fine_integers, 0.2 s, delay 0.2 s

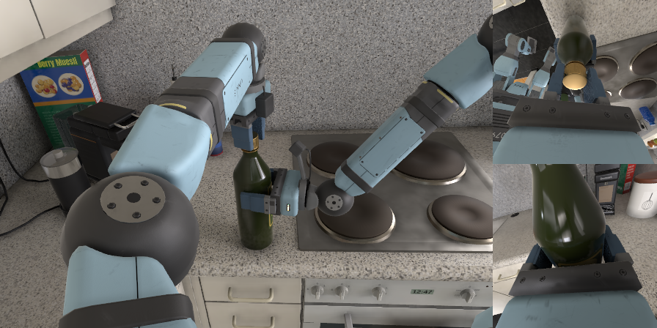R 661 -210 152, 82 57 0, 57 -82 0, 77. L 658 -211 278, 0 0 -100, 32 -95 0, 34. Camera 206 157 613, 65 -51 -56, -65 -76 -7
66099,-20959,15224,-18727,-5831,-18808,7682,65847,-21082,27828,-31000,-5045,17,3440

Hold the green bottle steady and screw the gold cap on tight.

66123,-20964,15131,-18693,-5883,-18711,6660,65976,-21021,27628,-31396,537,-1,2463
